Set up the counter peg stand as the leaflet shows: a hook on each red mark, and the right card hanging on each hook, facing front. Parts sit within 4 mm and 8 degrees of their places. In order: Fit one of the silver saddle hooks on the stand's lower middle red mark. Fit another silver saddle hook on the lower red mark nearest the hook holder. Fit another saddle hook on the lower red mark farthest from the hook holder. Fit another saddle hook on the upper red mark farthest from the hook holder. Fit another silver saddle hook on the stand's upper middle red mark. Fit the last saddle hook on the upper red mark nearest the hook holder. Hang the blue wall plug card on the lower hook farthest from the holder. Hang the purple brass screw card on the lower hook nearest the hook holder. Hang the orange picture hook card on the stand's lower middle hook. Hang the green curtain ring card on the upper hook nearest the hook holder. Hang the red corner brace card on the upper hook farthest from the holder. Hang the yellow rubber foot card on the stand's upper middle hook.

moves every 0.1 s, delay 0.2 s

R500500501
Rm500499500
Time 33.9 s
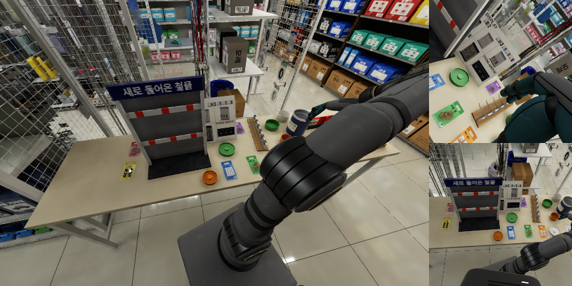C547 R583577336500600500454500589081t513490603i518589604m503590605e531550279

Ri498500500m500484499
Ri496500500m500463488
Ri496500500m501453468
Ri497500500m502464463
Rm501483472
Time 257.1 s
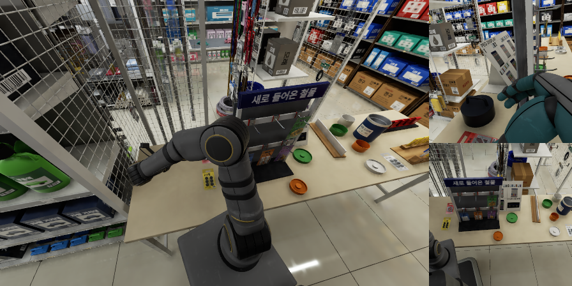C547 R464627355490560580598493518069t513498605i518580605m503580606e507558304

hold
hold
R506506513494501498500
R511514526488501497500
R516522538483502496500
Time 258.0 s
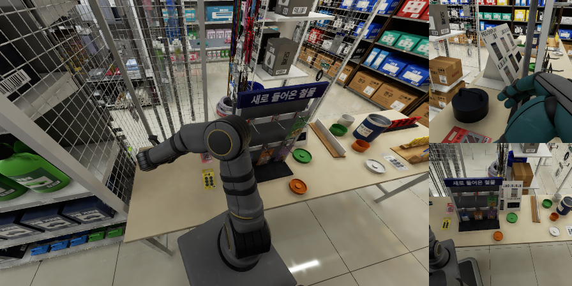C547 R468634366495574568598491517069t513498605i518580605m503580606e508561310

R513538539478501498500
R517537536479500499500
R521536534479500500500
R524535531478500500500
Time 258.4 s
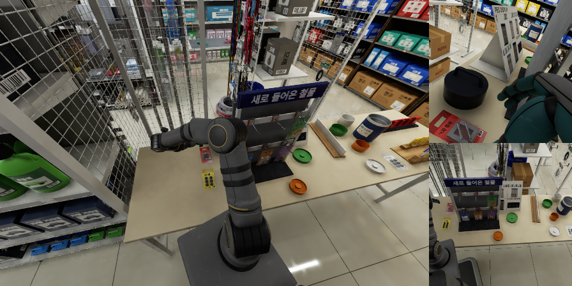C547 R473649382500591541598492518069t513498605i518580605m503580606e509574324

R526536530478500500500
R526537526480500500500
R524538522483499500500
R519536515488499500500
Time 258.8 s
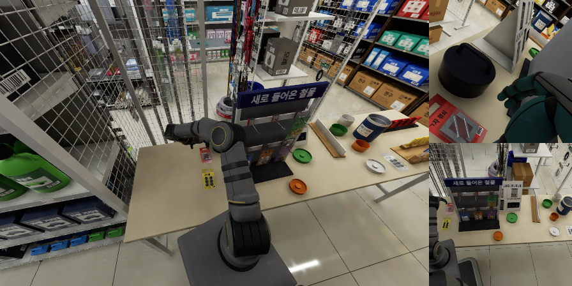C547 R482663392500599515598497519069t513498605i518580605m503580606e511587333

R511531509493500500500
R505520504
hold
hold
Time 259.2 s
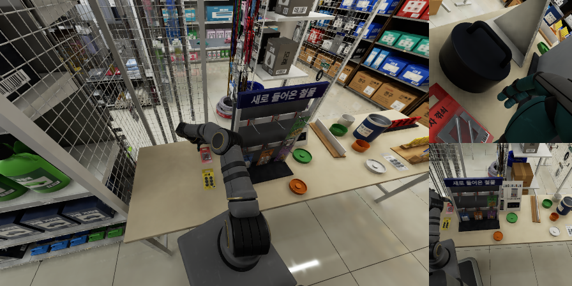C547 R488675397500600500598500520069t513498605i518580605m503580606e511597336

hold
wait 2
R500499500
hold
hold
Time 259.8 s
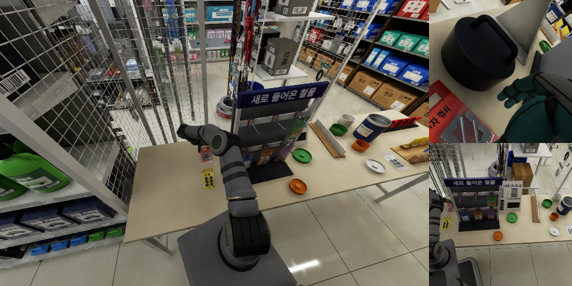C547 R488677397500600500598500520069t513498605i518580605m503580606e511597336

R499509500500499501500
R498519500
R498527500
R498527500500499500500
R499523499
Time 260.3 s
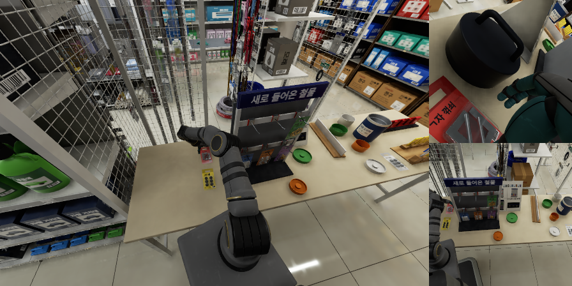C547 R487681397499600500598501521069t513498605i518580605m503580606e510598337

R500518500
R501510500
hold
R500500500
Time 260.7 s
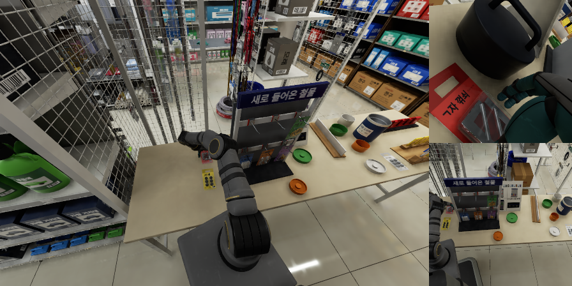C547 R487689397500600500598500521069t513498605i518580605m503580606e509604337

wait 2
Rt500505500i500495500m500496500
hold
Rm500496500
Rt500504500i500495500m500495500
Rt500504500i500495500m500495500
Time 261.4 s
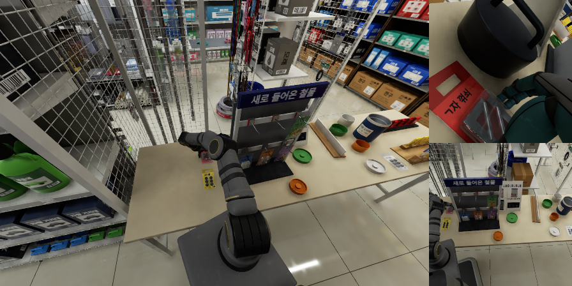C547 R487689397500600500598500521062t513502605i518576605m503577606e508605338

Rt500504500i500495500m500495500
Rt499500500i499500500m500500499
Rt500506500i500497500m500499499
Rt500512500i500494500m500498499
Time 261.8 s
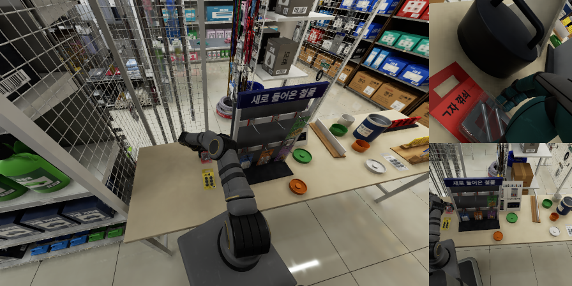C547 R487689397500600500598500521057t513503605i518573605m503573605e509605338

Rt501515500i500491500m500496500
R500498500m500495500
R500496500i499490500m500494500
R500492500t501514499
R501486500
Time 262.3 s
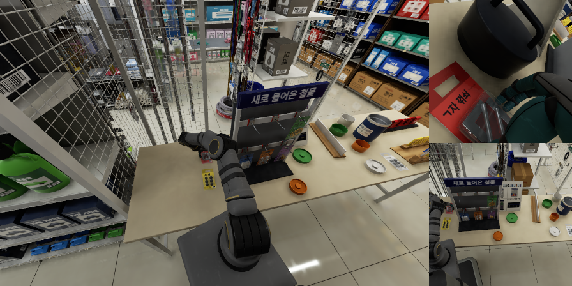C547 R487689397500600500598500521055t513505605i518573605m503573605e509604337

R500478499502500500500
R498469496506499500500
R495467493511498500500e511468493
R494472491516496500500
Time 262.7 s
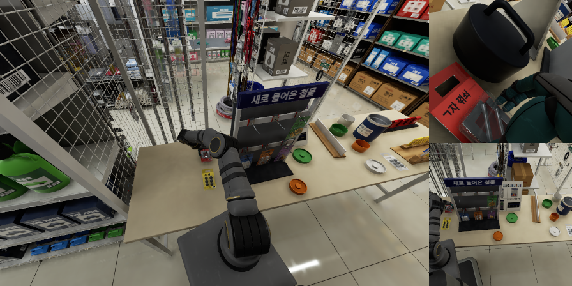C547 R487682396499600503598500522055t513505605i517573606m503573605e510599336

R495480490519496500500
R498485490520495500500
R504485492520496501500
R510483494520496501500
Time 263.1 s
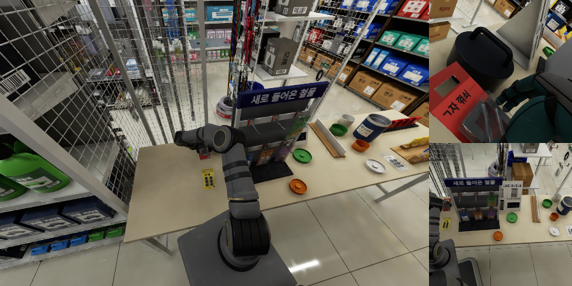C547 R485673394499597525596494526055t513505605i517573606m503573605e513587333

R516479497519496501500
R521476500518496500500
R519479501513497500500
R513488501
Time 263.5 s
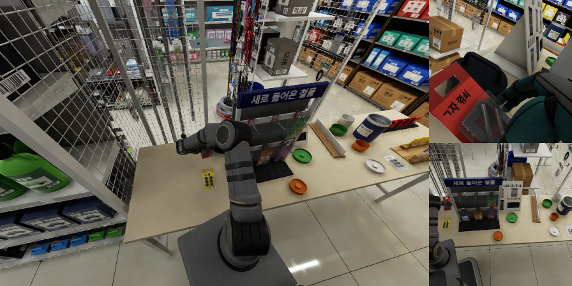C547 R489667393496589545595490529055t513505605i517572606m503573605e515579329

R505496501502499500500
hold
hold
hold
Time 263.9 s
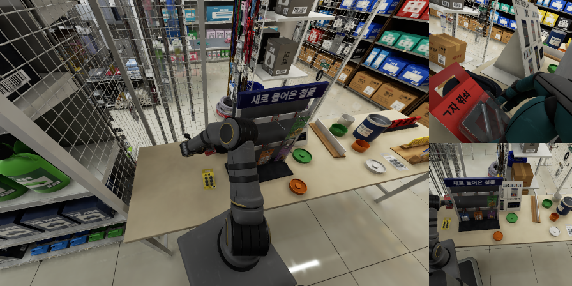C547 R493663394495585553594487530055t513505605i517572606m503573605e517574326

Rt499514499i501491499 B499503500
B494510500
R499499499 B488520500
R499498497501500500500 B481531500
B475540500
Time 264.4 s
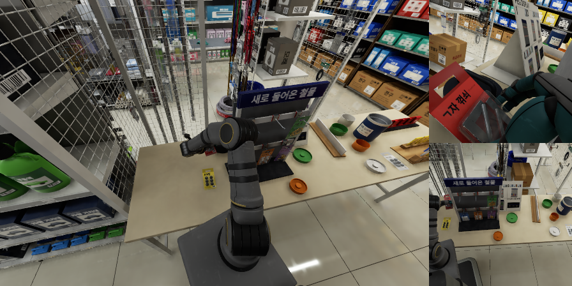C547 R493663393495585553594487530055t512505605i518572605m503573605e517574325

Rt502515499i499491500 B471547500
B468553500
B466556500
B465557501
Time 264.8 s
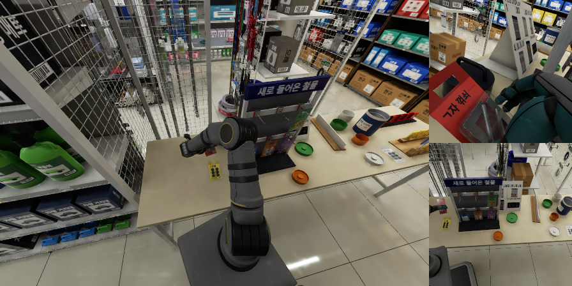C547 R493663393495584553594487530055t512505605i518572605m503573605e515574322

B467555501
R500500501 B469551500
B473544500
B478537500
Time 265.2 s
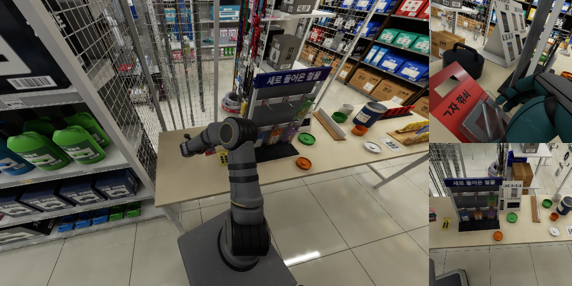C547 R493663394495584553594487530055t513505605i518572605m503573605e516574323

B484527500
B490517500
hold
hold
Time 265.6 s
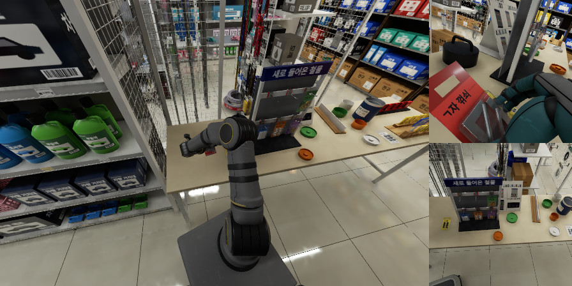C547 R493663394495584554594487530055t513505605i518572605m503573605e517574326

hold
hold
hold
hold
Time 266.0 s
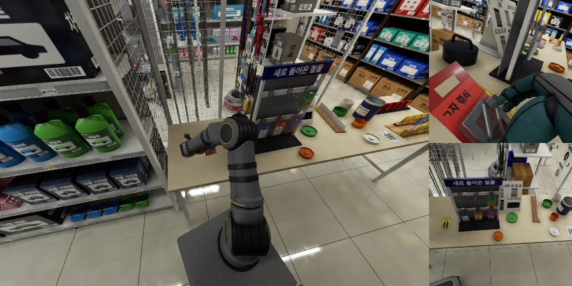C547 R493663394495584553594487530055t513505605i518572605m503573605e517574325

R517497502504500503500
R535494504509500505500
R552490506514501508500
R559489507516502509500
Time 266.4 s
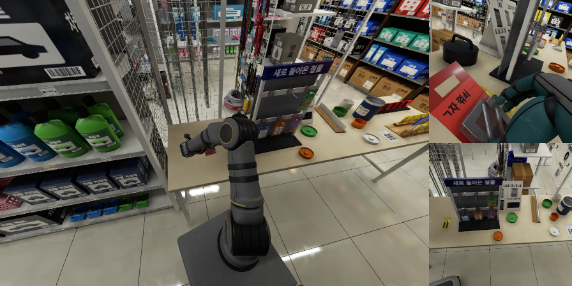C547 R494663394494584554594487530055t513505605i518572605m503573605e518573325

R561487509517502509500
R561485510517503509500e526490487
R560482510518504508500e526493488
R559480510519504508500
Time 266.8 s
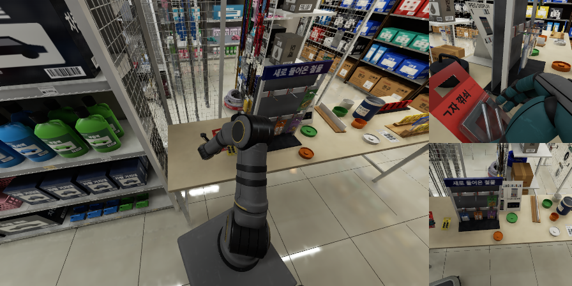C547 R513658397487571569596492527055t513505605i518572605m503573605e526567320

R557476509519504508500
R555472507519504508500
R554469503519503507500
R553467498520502506500
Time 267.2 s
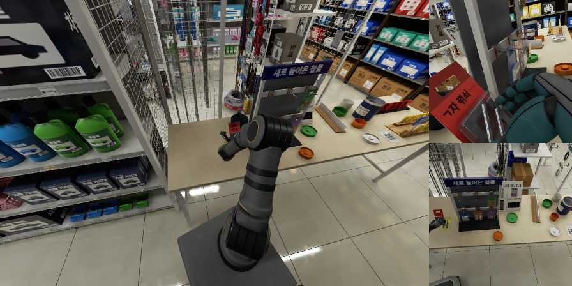C547 R537649401484549586598497520055t513505605i518572605m503573605e536564314

R551465494520500505500
R550464491519499505500
R550464489518498504500
R549464489518497504500
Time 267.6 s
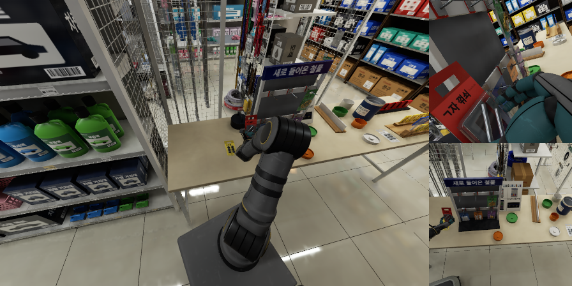C547 R556637401482526595598500518055t513505605i518572605m503573605e542562307

R545465491517497503500
R539468496516497503500
R528475506512497502500
R518482513509498502500
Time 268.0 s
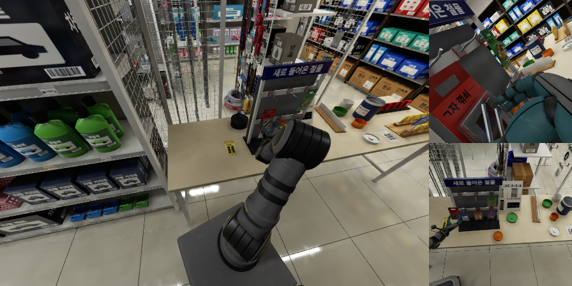C547 R573623397479504598598501521055t513505605i518572605m503573605e547561302

R508490513
hold
hold
hold
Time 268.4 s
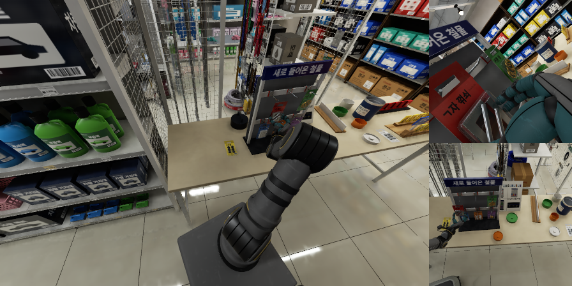C547 R579617400476493597597500524055t513505605i518572605m503573605e549562302

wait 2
R499499509500500499500e505504502
R498498519500499498500t502514500
R498498525500499498500
R497500526
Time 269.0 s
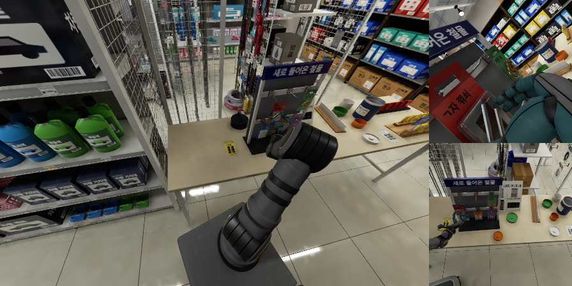C547 R579616403476493597597500524055t513505605i518572605m503573605e551563303

R496501525
R495502526
R495502524
R495502521
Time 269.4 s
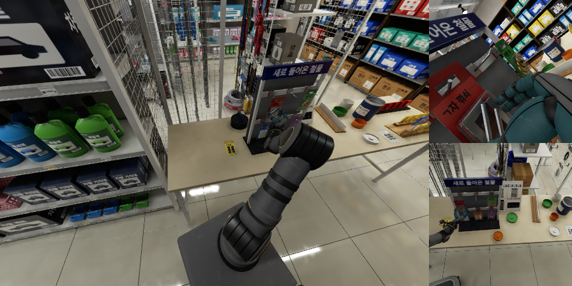C547 R578616412475493597597498525055t514505605i518572605m503573605e552567308

R497503513
R498504506
hold
R500501500t500514499
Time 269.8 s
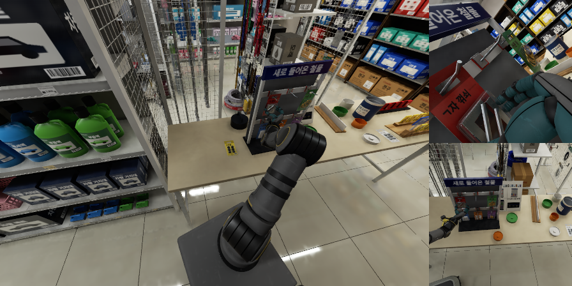C547 R577617418475493597597498525055t514505605i518572605m503572605e552570311

hold
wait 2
Rt499511500i500493500m500497500
Rt500504500i500498500m500499500
Rt500499500i500501500m500501500
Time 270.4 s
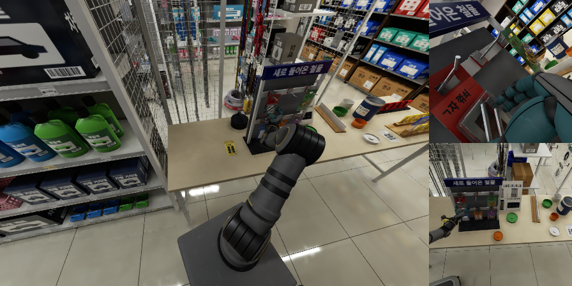C547 R577618419475494597597498525058t514503605i518574605m503574605e553570312

Rt500499500i500501500m500501500
Rt500498500i500502500m500502500
Rt500498500i500502500m500503500
Rt500494500i500506500m500506500
Rt499496500
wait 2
R500500499
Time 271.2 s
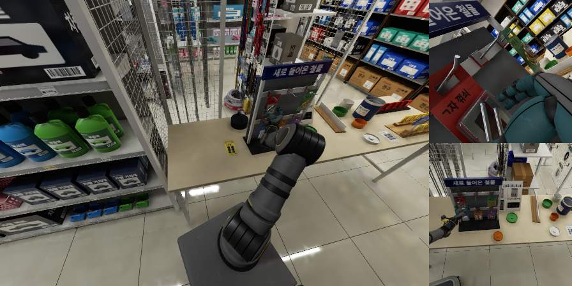C547 R577618418475494597597498525068t514499605i518579605m503579606e553570312

R502500491
R504500480
R504501469497499500500
R500502463493498500500
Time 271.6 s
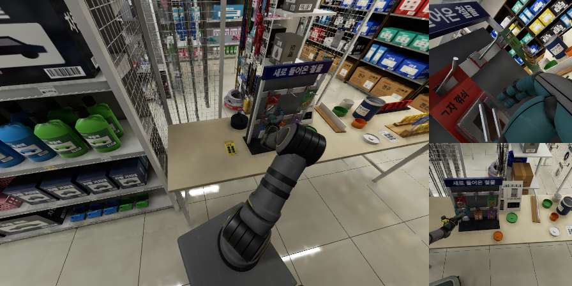C547 R577618417475493597597498525069t513498605i518580605m503580606e553570311

R490506465486495500500
R480511471479493500500
R473515480474491500500
R471517487472491501500
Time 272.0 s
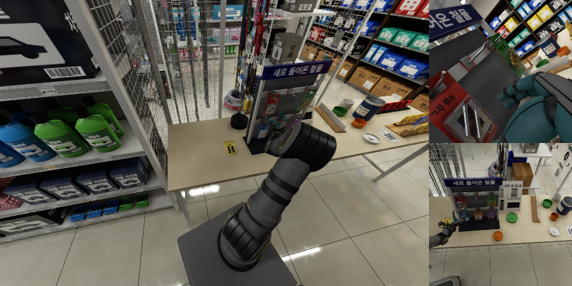C547 R575621403471508595596503529069t513498605i518580605m503580606e548561301

R471519493472492501500
R472521497472492501500
R473525501472493501500
R475529504472493501500
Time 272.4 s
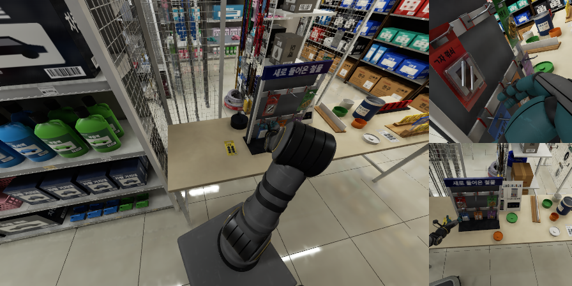C547 R564628399461538584592515536069t513498605i518580605m503580606e540555296

R476535506471494501500
R479543509470495501500
R480552513469496501500
R483560517468498499500
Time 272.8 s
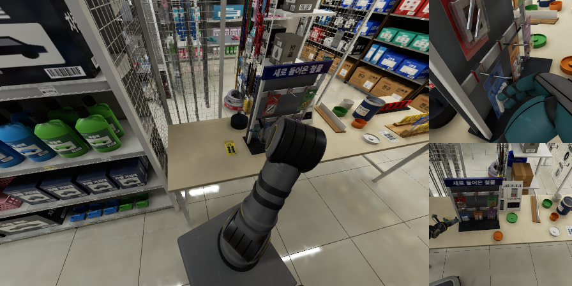C547 R555642400454564562589530535069t513498605i518580605m503580606e538557301

R484561519469500495500
R482558521471502491500
R476545520475502485500e465544547
R470531519478502481500
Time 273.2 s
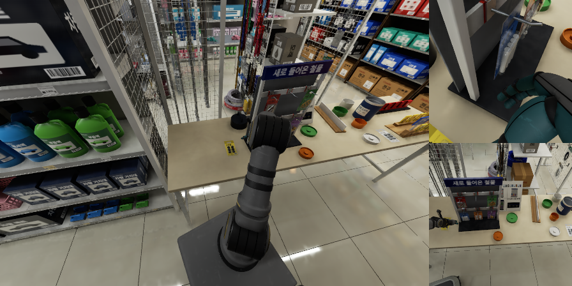C547 R549664406456584533590538523069t513498605i518580605m503580606e531569321

R465515515482501478500
R463506512485501477500
R465502509489500479500
R469503507491499481500
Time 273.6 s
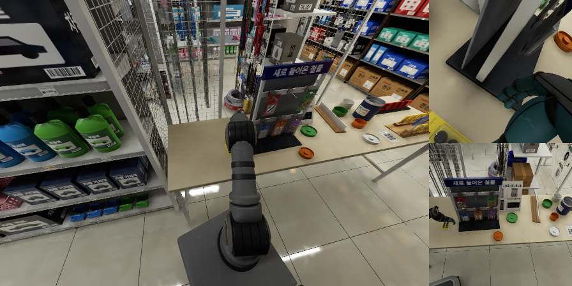C547 R539672411479597510597519514069t513498605i518580605m503580606e517583332

R476509505494499486500
R483514503496499490500
R492513501498500495500
hold
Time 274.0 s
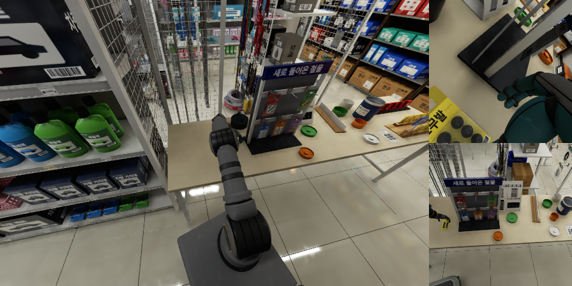C547 R530675412499600501599501514069t513498605i518580605m503580606e507594335

hold
hold
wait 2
R499509500
R498519499
